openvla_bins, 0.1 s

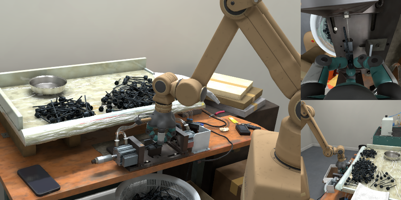R 36 146 1487, -7 92 37, 3 -37 93, 16, tips 0 -20 109, 16 9 111, -15 9 111. Camera 1480, 8 -92 -38

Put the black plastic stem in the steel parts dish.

129 115 123 128 128 128 23 128 128 128 128 128 128 128 128 128
